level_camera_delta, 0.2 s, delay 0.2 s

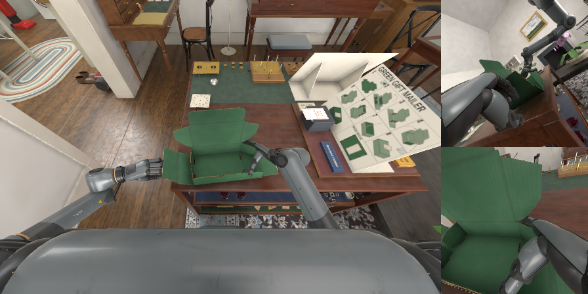R 107 616 321, -71 68 -19, -8 19 98, 96, tips 17 -37 106, 32 130 106, 6 131 108, -21 131 104. L -247 617 253, 65 73 21, -69 69 -22, 31, tips 16 -22 123, 26 -70 124, 6 -70 124, -15 -71 121. Base. Head 0 58. Camera 1468, 0 85 53, 100 0 0

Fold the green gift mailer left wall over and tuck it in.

R499504500502500500500t494504502i500499501m500500500r500500500 L558466508504500489501t500501500i500499500m500500500r500500500 B500500500 E500500
